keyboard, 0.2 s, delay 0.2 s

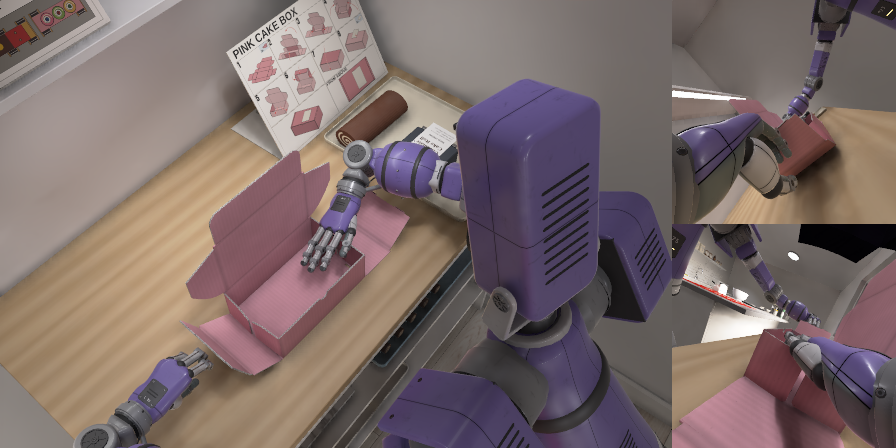R -14 1164 773, -5 87 -50, -49 -45 -74, 28, tips 51 105 74, 27 144 97, 4 154 102, -18 145 97. L -274 1097 481, 27 76 59, -50 63 -59, 26, tips 16 -26 124, 24 -67 125, 7 -67 125, -10 -41 66. Base. Camera 1178, -2 80 60, 100 2 0

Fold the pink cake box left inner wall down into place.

R> thumb 2 -1 1 L> d13 r4 w15 k1 e1 l1 x1
